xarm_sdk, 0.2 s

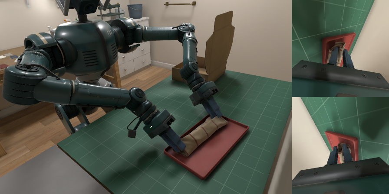R 594 -97 32, 77 10 -63, -64 6 -77, 17. L 616 128 34, 74 -24 -63, 64 -6 77, 17. Base. Camera 827 -479 468, -60 63 -49, 75 66 -6
right.set_servo_cartesian([593.5, -97.3, 31.9, -129.6, 6.5, -87.6])
right.set_gripper_position(134)
left.set_servo_cartesian([615.5, 128.3, 34.2, 129.3, 6.2, 77.2])
left.set_gripper_position(133)
base.move(0.0, 0.0, 0.0)

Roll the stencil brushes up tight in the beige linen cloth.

right.set_servo_cartesian([594.5, -99.4, 34.5, -129.6, 6.4, -87.5])
right.set_gripper_position(149)
left.set_servo_cartesian([617.9, 130.2, 36.7, 129.3, 6.2, 77.3])
left.set_gripper_position(152)
base.move(0.0, 0.1, 0.0)
